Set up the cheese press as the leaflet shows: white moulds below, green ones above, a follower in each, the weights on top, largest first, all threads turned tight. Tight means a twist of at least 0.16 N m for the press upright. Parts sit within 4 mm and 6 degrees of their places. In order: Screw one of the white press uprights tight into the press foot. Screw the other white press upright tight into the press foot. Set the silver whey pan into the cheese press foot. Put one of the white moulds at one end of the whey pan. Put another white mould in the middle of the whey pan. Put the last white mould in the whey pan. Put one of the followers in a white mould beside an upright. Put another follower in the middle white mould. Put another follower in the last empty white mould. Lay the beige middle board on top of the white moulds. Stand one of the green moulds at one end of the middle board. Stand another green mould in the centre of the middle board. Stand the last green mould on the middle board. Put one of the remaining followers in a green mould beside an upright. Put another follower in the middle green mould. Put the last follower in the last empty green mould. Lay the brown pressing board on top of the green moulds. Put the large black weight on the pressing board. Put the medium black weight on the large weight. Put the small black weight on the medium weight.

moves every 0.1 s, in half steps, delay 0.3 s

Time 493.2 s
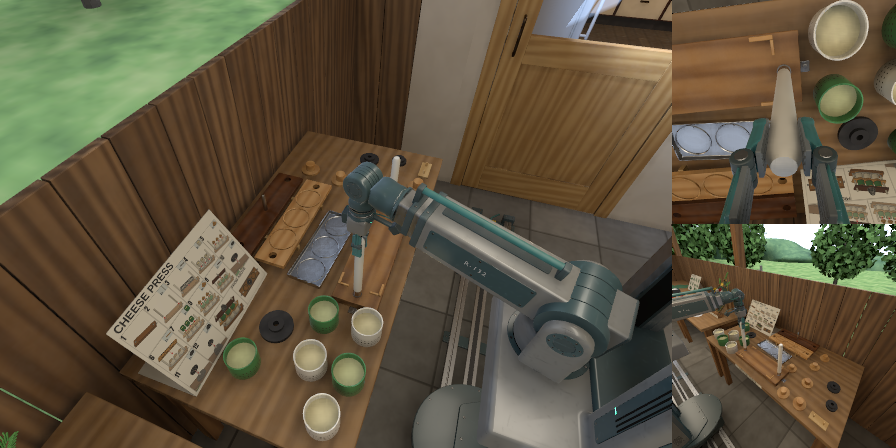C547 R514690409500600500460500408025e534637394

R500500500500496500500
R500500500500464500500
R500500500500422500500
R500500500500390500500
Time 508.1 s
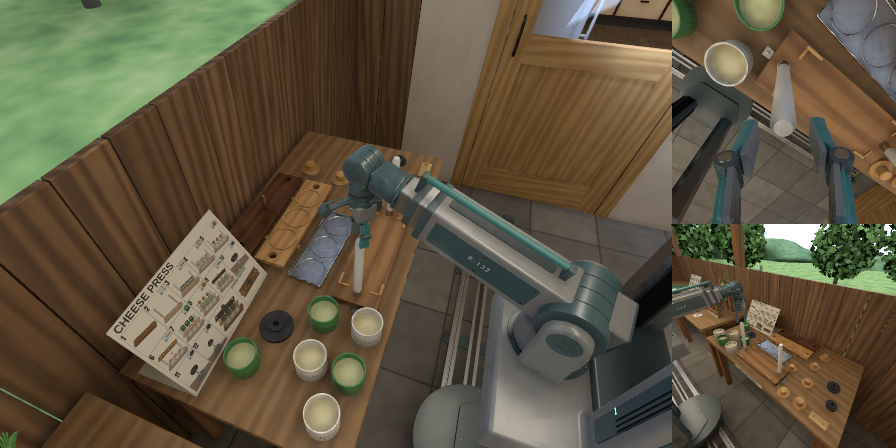C547 R514677409500600500464500593044e533626395

R492590583500472500500
R490598582500474500500
R490600579502474501500
R490602579502474501500
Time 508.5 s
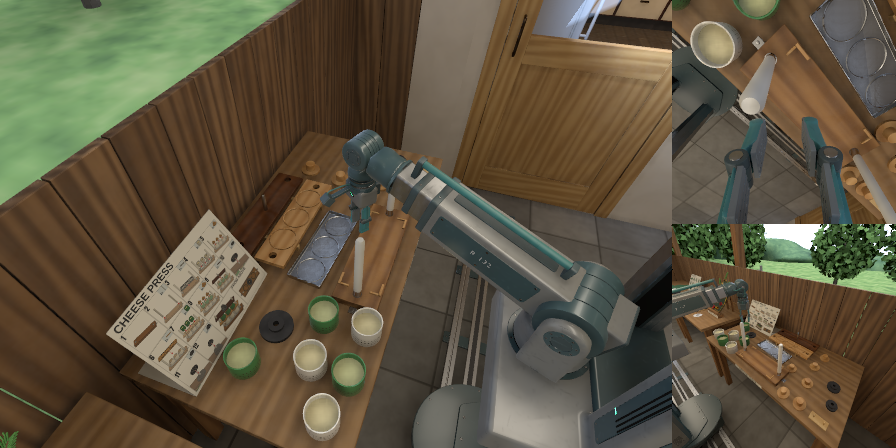C547 R513677420500600500447500585025e532626404

R490602579502472501500
R489604577501472498500
R487604576501472498500
R486604575503474500500
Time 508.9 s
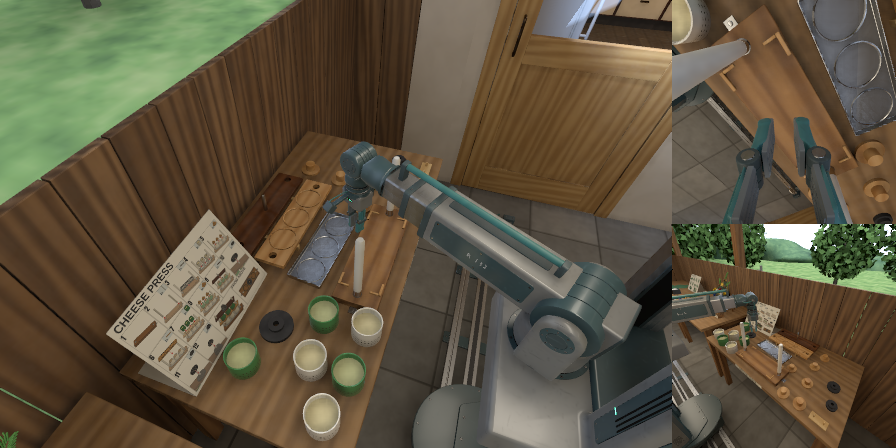C547 R511695434500600499434500575017e529640417

R486604575502474501500
R486604575502474501500
R486604575500474500500
R487600570500474500500
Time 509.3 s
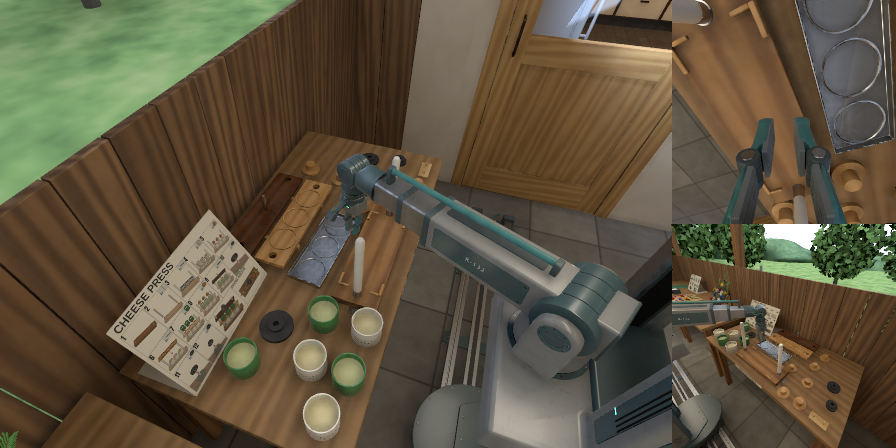C547 R509714448500600500422500562017e526656430

R488592563500476500500
R492572549502482501500
R494550534502488501500
R496526517
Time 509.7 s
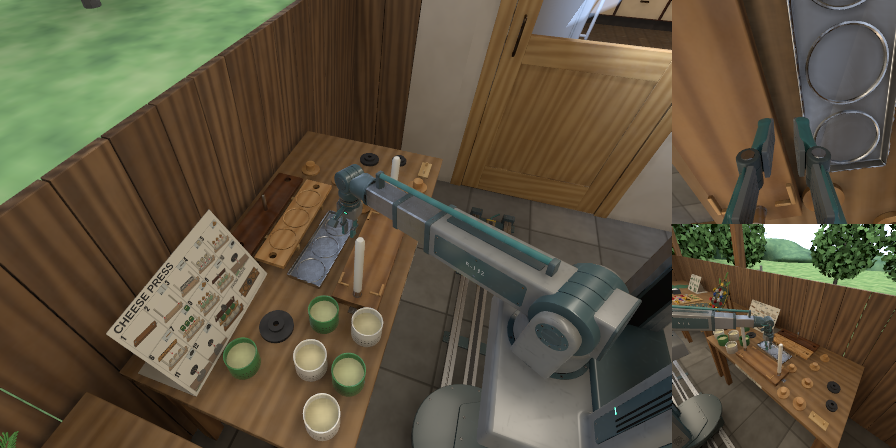C547 R507730459500600500414500550017e522672443

hold
hold
hold
R500506500500498500500
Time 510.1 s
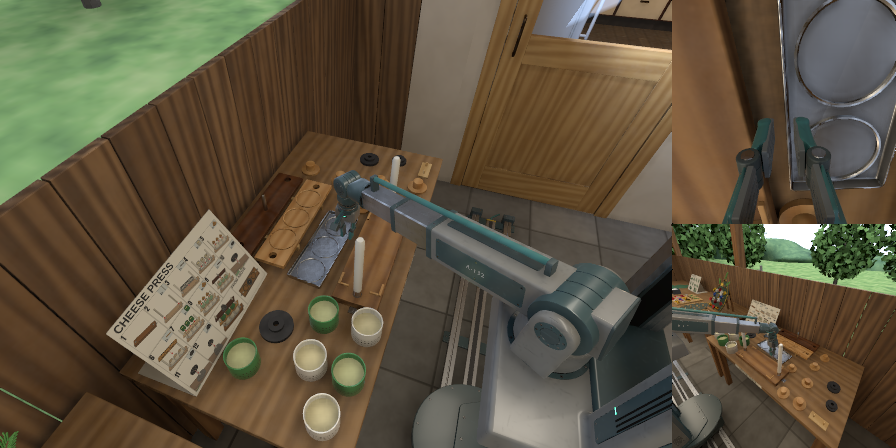C547 R505743468500600500409500541017e521681449

R499516502
R499530502
R499538502
R500536500
R500528500
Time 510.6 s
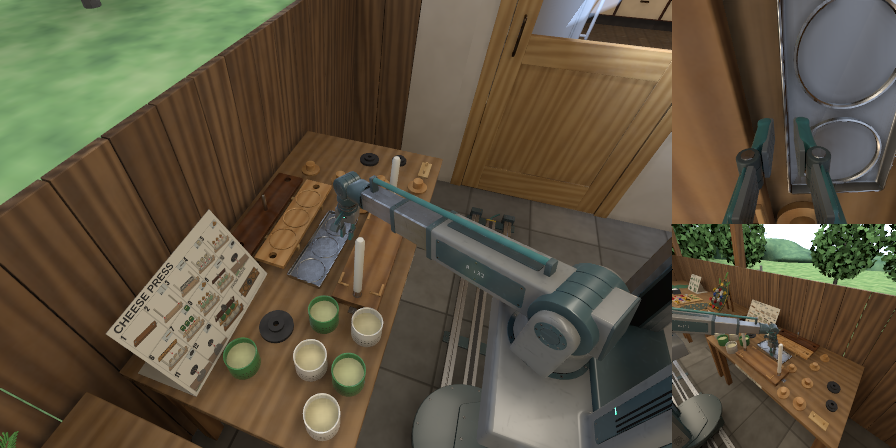C547 R505744468500600500408500540017e521682450

hold
hold
hold
R500500500500500500483
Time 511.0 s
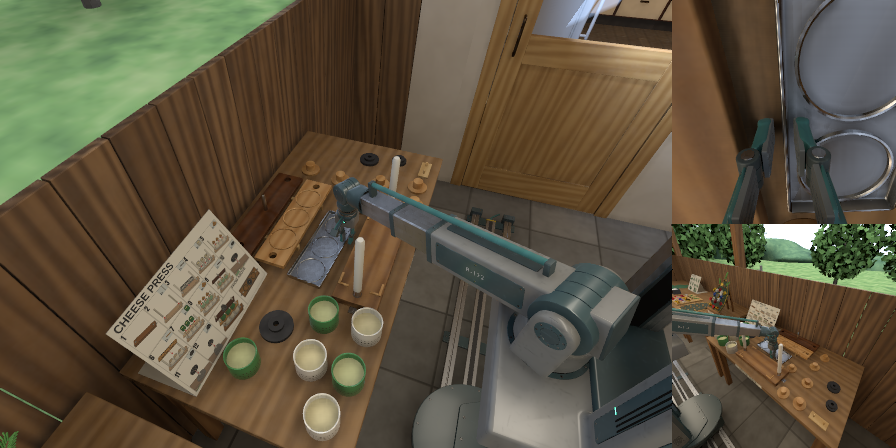C547 R505751468500600500408500540017e520687450

hold
hold
hold
hold
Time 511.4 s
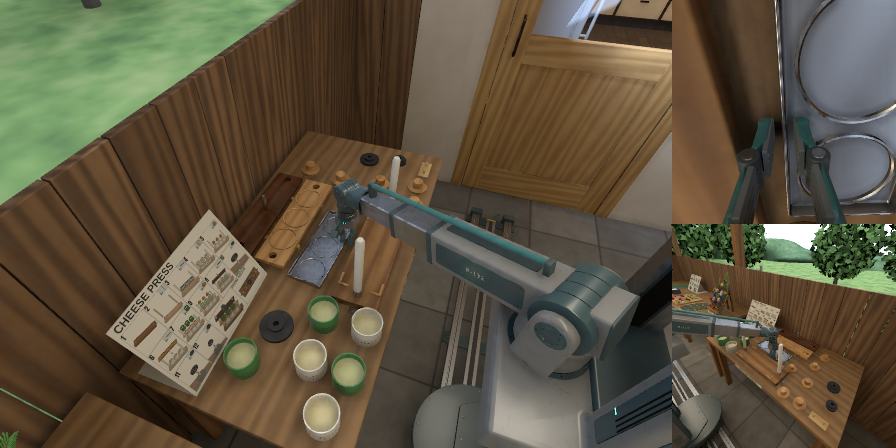C547 R505751469500600500408500540014e520688450

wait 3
R500486500
R499468502
R499442502
R497426500
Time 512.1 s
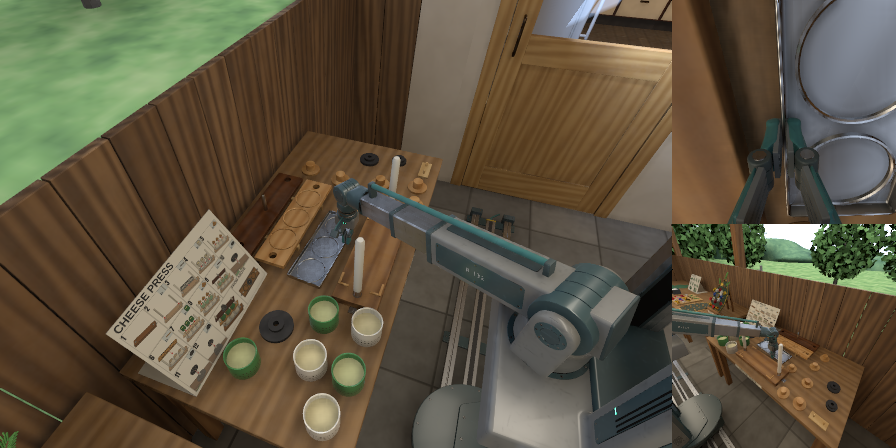C547 R505751468500600500408500539003e520688450

R498426499
R499440502
R499466502
R500484500
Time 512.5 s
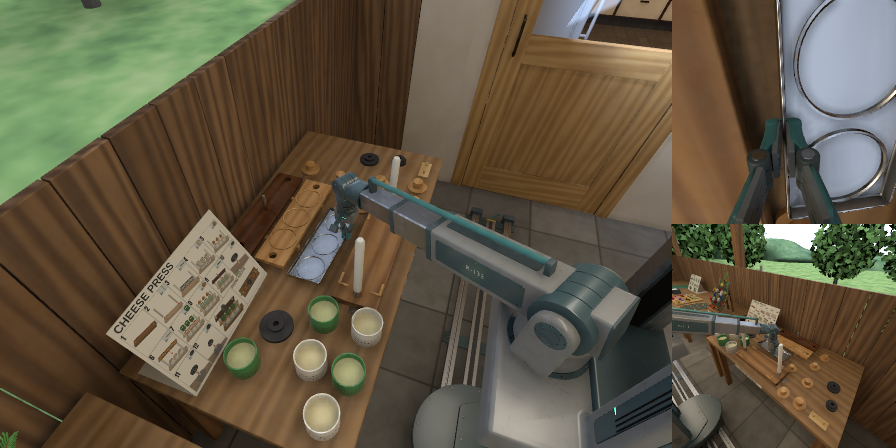C547 R505743469500600500408500540004e520681450

hold
hold
hold
R509490502499498502500
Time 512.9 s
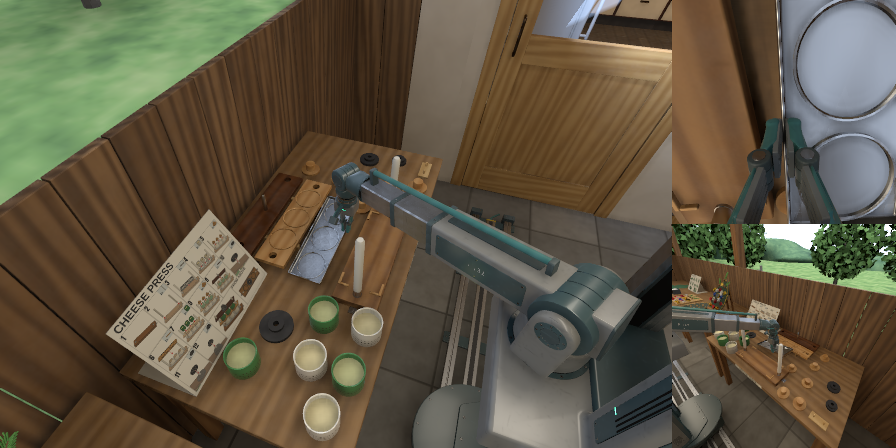C547 R504736469500600500408500540003e520674450

R521482503497498503500
R549470505495498506500
R575462504492498509500
R596456499492498509500
R608454488491496508500
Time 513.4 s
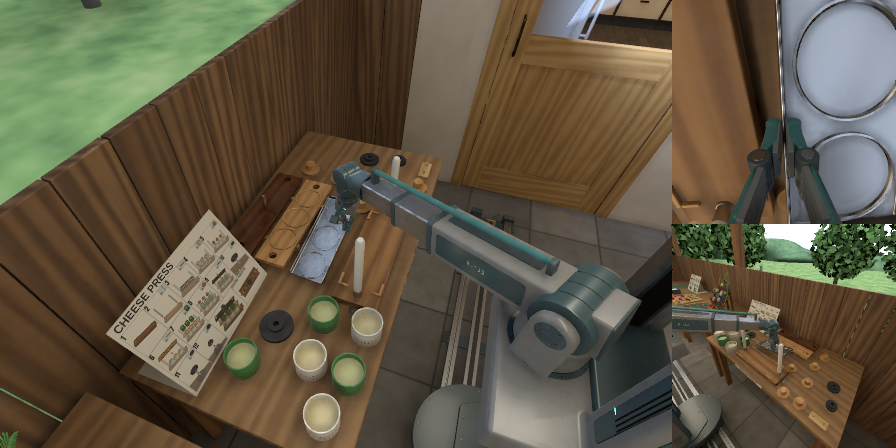C547 R506735469500600499408500539003e521673450

R613456479491496508500
R619460473489494506500
R617478471488492508500
R609502472486490507500
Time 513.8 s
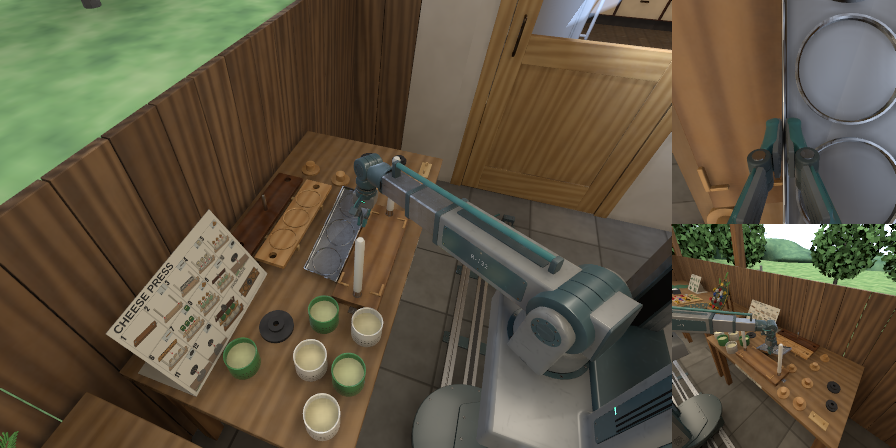C547 R521728469495600495408497539005e537667451

R588540481486492507500
R559564487488494505500
R526554494492496503500
hold
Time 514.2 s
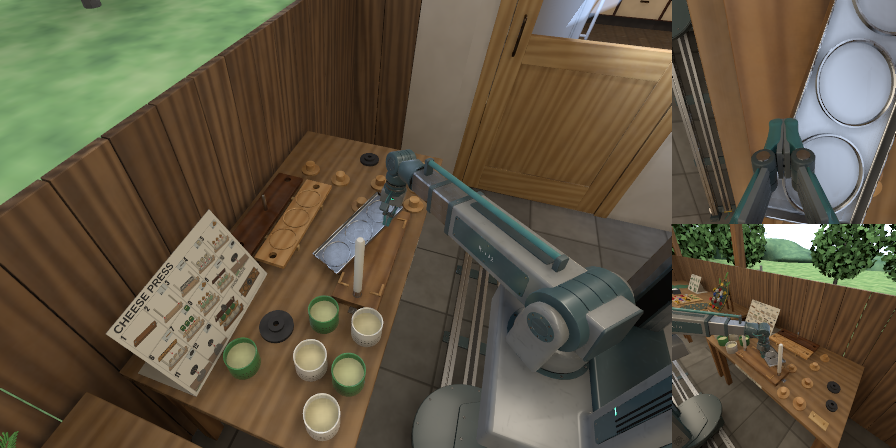C547 R541723464489599488407495537000e558664449

hold
R500500500
hold
hold
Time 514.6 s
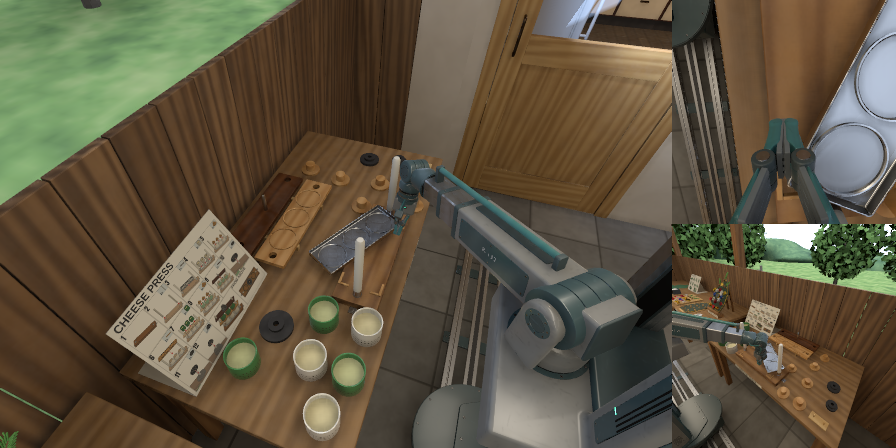C547 R548732462487597482406494534000e565672450

hold
R491496495501504498510
R479494490502508494500
R459490480506518487500
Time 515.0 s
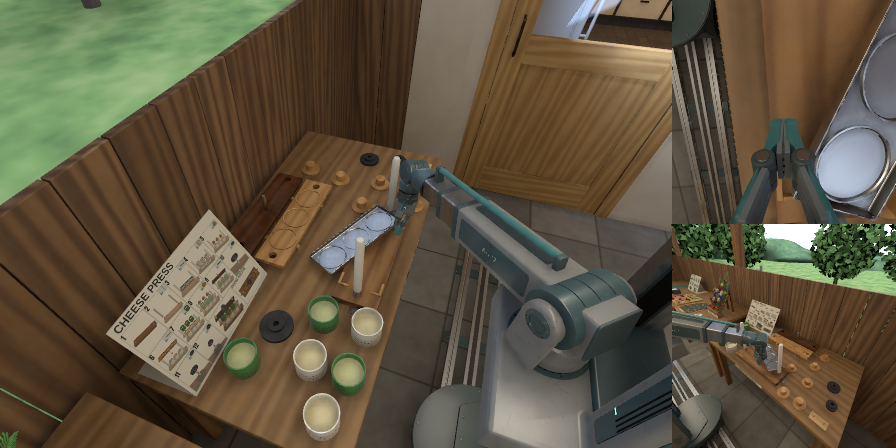C547 R548732462487597481406494534000e565672450

R438490473509524481500
R424494466511530478500
R415502464512534476500
R414508462512536476500
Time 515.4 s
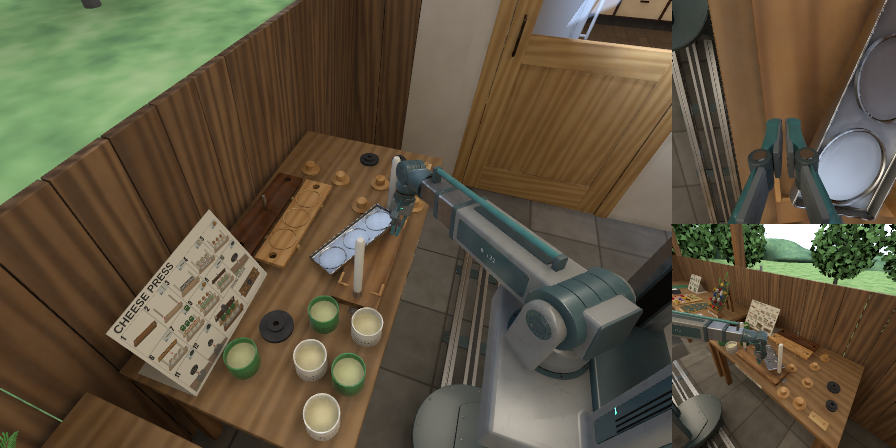C547 R545731461490598483408497539008e561671448

R412514461511536475500
R415514464511534475500
R421514466510530477500
R438512473509524481500
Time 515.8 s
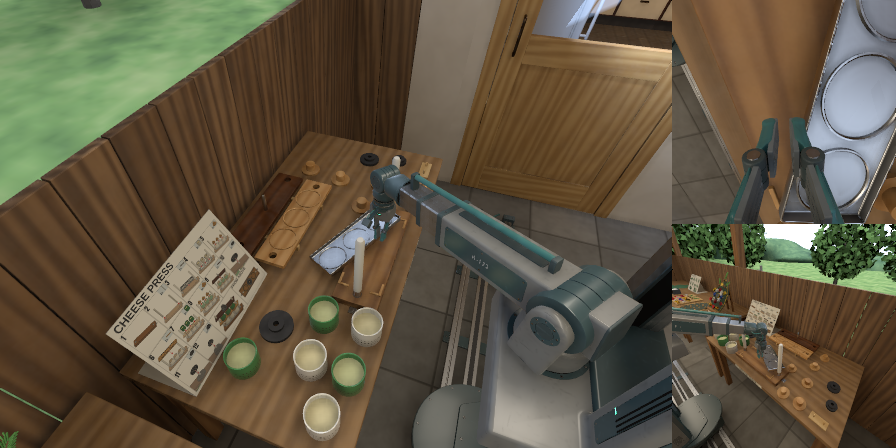C547 R531731455501600492417506556010e544670439

R458508482505516488500
R479504490502510494500
R491502495501504498500
R498500499
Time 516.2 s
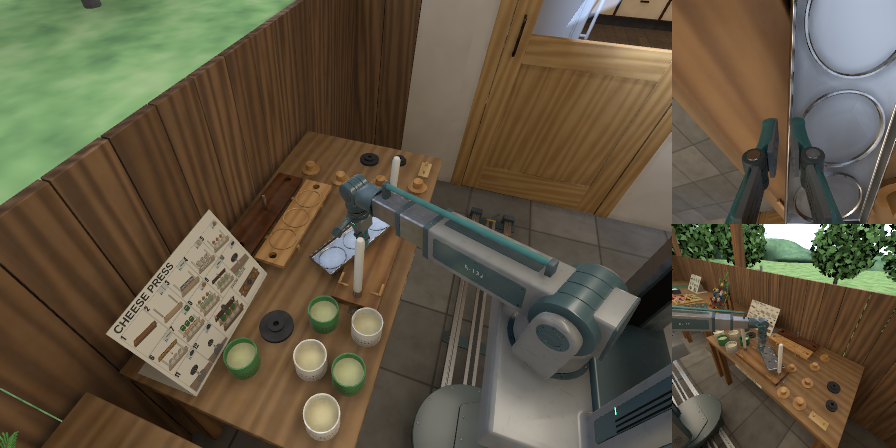C547 R517733449515599496431513571010e525672433

hold
hold
R500510500498500496500
R500520500497500492500
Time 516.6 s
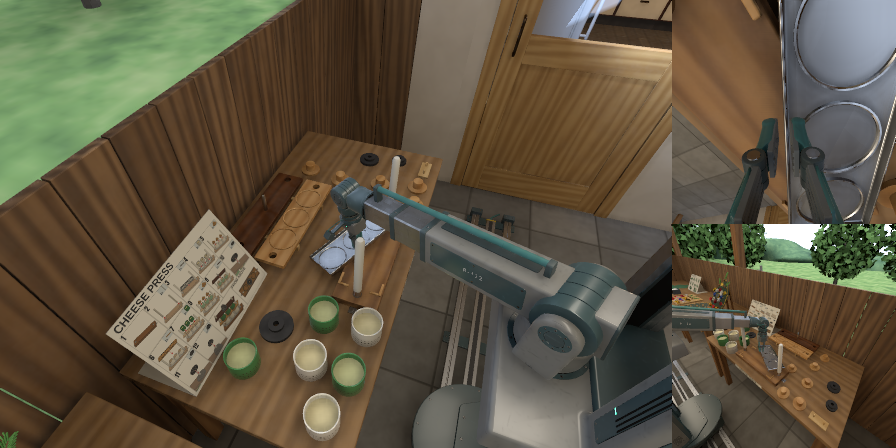C547 R514734447517598497434514574010e521673431

R500530500
R503532500497500495500
R504532498
R506528500
hold
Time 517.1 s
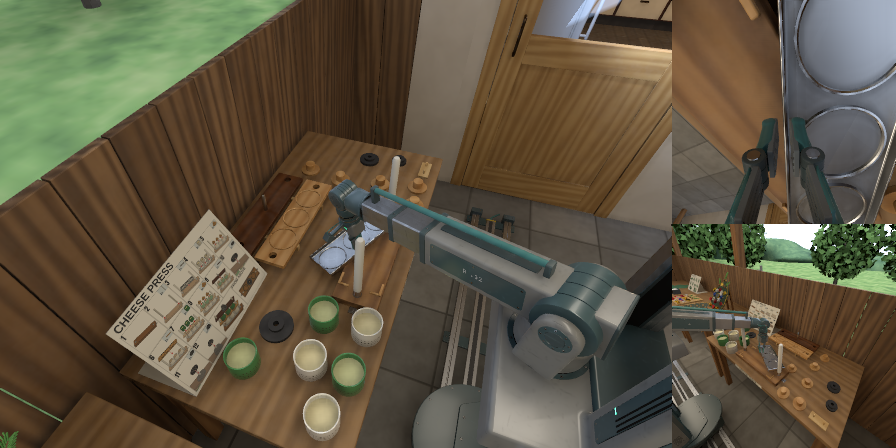C547 R514737447521598496435517574010e519676432

hold
hold
R500502500500500500490
hold
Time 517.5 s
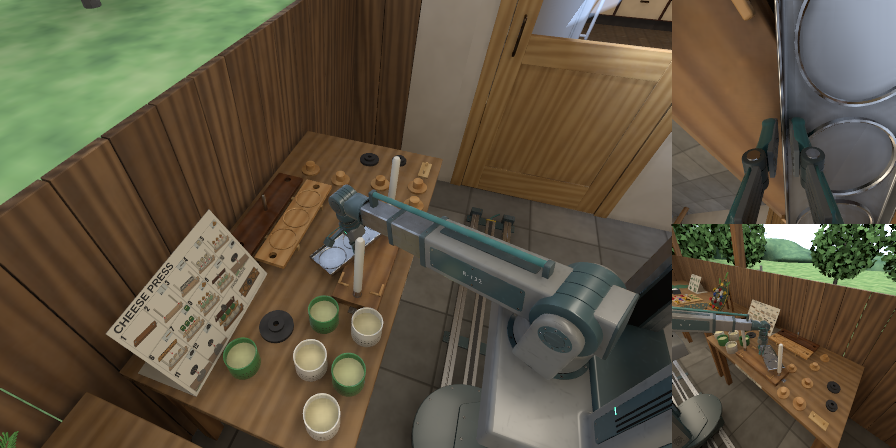C547 R515742447522597495435518574010e519680433

hold
R500500500
hold
hold
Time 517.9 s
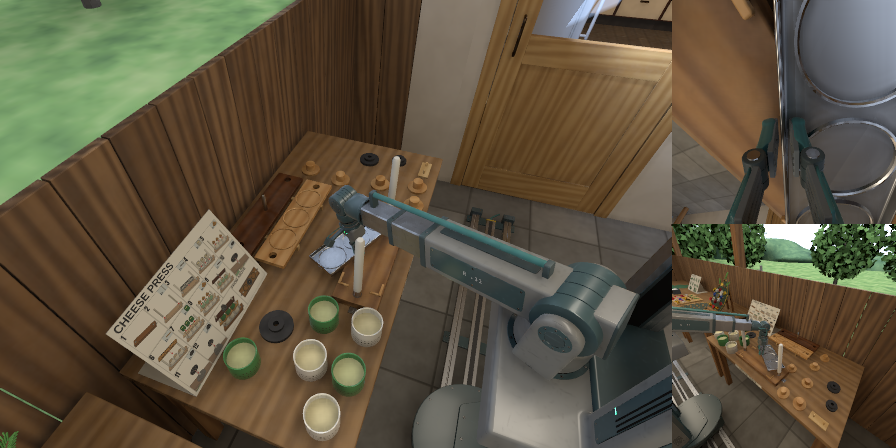C547 R515742447522597495435518574010e520680433

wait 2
R501498498500500503500
R504496498502498504500
R505494497502496510500
R508492497504494514500
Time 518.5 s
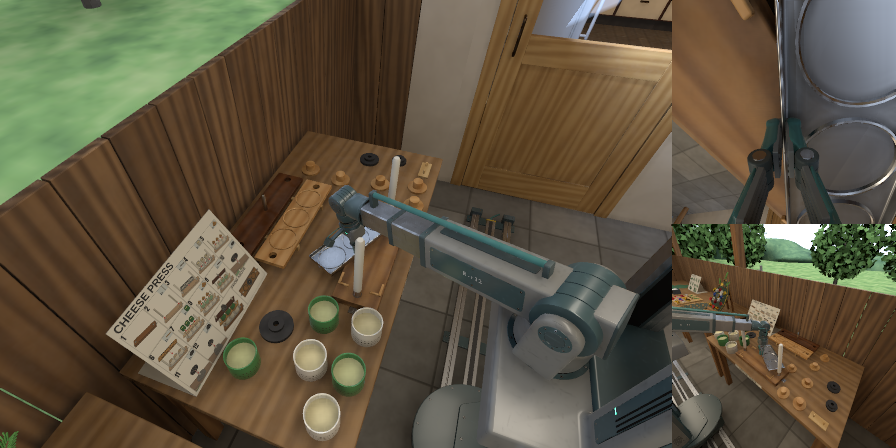C547 R515742447522597495435518574003e519680433

R510490495504492517500
R512492495506490518500
R512492495507490519500
R514494493509490521500
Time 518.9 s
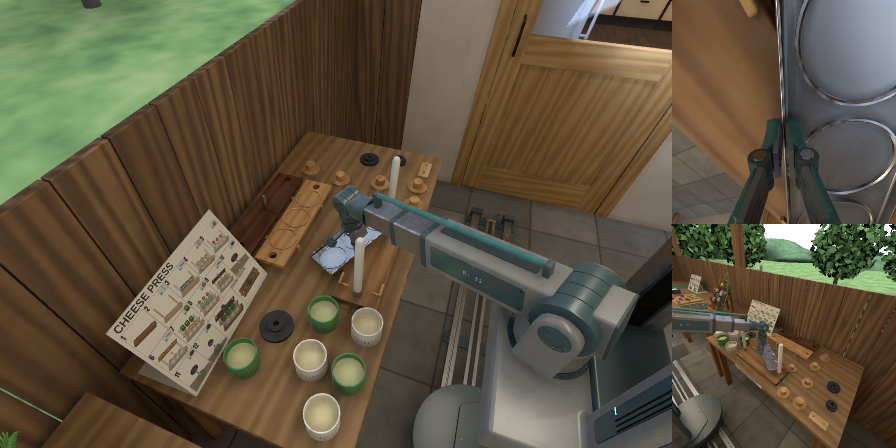C547 R516741447519598497433515573003e523679431

R512492495510490519500
R512492495510492516500
R508496497505494512500
R505498497505496510500
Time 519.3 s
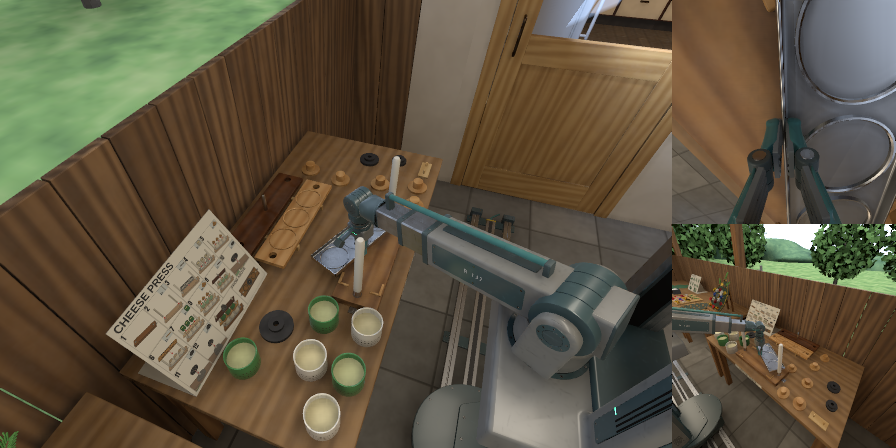C547 R518740446506600500427504569003e531677428

R503500500
hold
hold
hold
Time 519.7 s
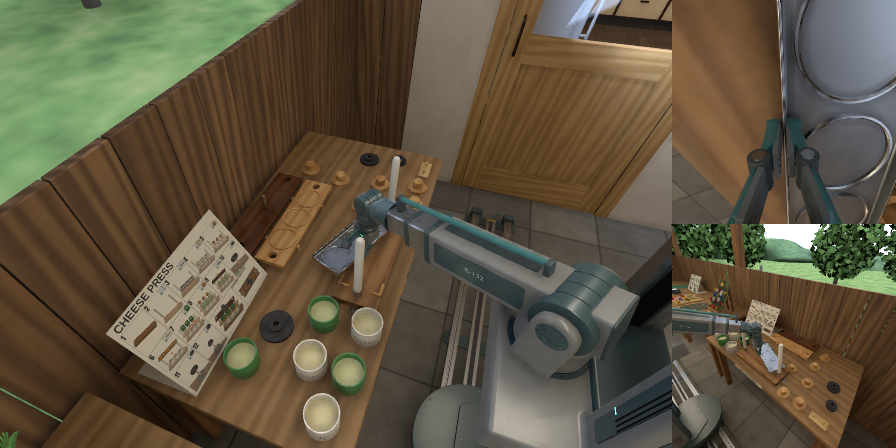C547 R519740445498600504425496565004e537677425

R505496497502496501500
R511496494503492503500
R522496490503486503500
R529496488503482503500
R539496486503478503500
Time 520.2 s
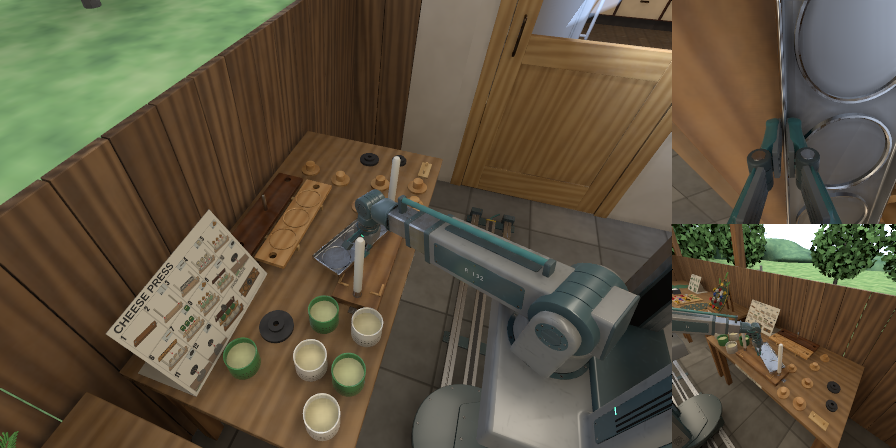C547 R520740445496600504424494565004e538677424

R543498484505474504500
R547498485505472504500
R550498488505472504500
R549498489505476504500
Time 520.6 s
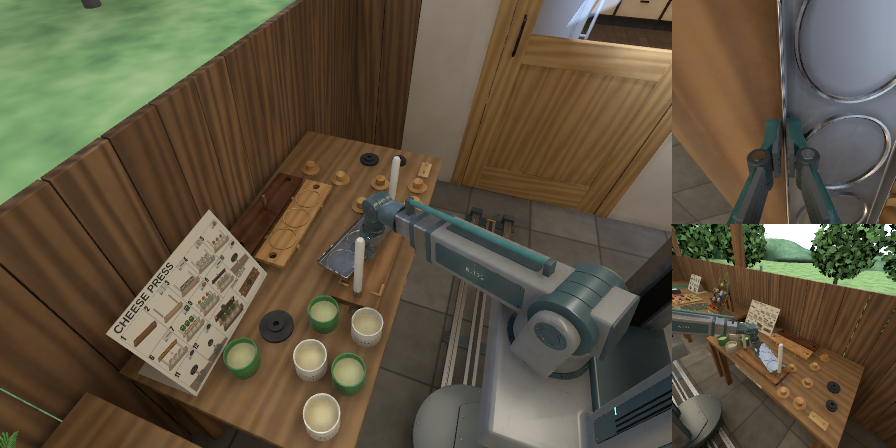C547 R525740443494600504418493556004e543677422

R548500491505478504500
R540500490503484503500
R533498492502490501500
R524498494502494501500
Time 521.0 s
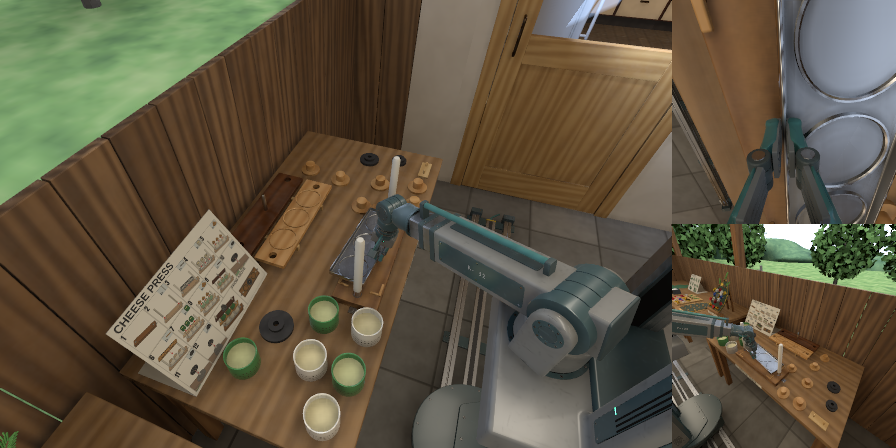C547 R533740441491599505409490541004e552676419

R517498496
hold
hold
hold
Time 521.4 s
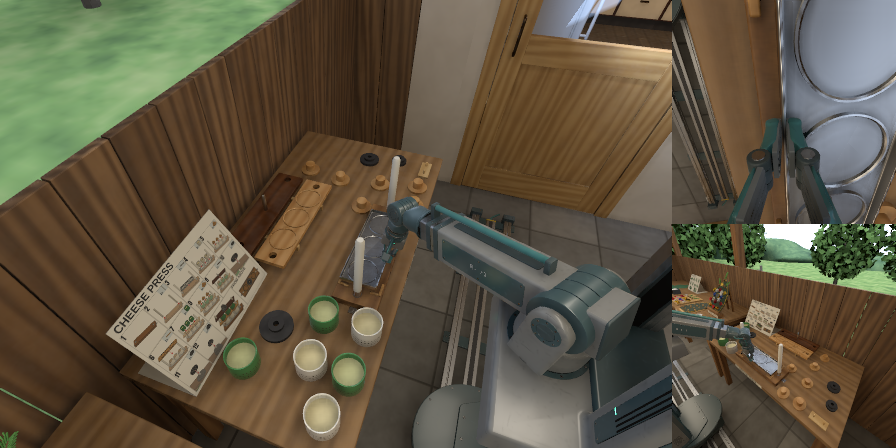C547 R539740439490599505406489534004e559676417

R500502500503500500500
R500506500506500500500
R500512500
R500514500
